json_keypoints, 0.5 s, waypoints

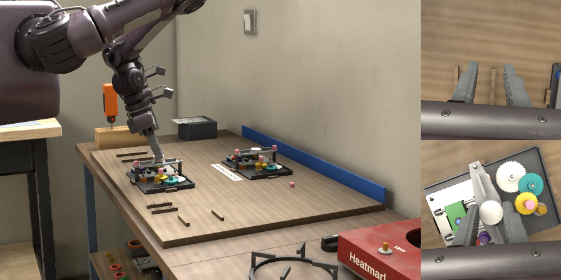R 388 -141 96, 28 -20 -94, -58 -82 0, 28. L 518 51 125, 32 -13 -94, -36 -93 0, 30. Base. Camera -500 -1308 487, 66 71 -24, 73 -68 -1
{"right": {"points": [354.4, -116.9, 208.4, 401.8, -121.1, 95.6, 374.1, -160.4, 95.7]}, "left": {"points": [479.5, 66.0, 237.2, 509.0, 27.1, 124.7, 527.4, 74.1, 124.6]}, "base": [0.0, 0.0, 0.000]}

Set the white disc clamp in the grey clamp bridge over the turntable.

{"right": {"points": [355.7, -117.9, 199.1, 394.2, -132.4, 85.9, 382.7, -149.0, 85.9]}, "left": {"points": [479.8, 66.4, 237.2, 509.3, 27.7, 124.7, 527.7, 74.6, 124.6]}}
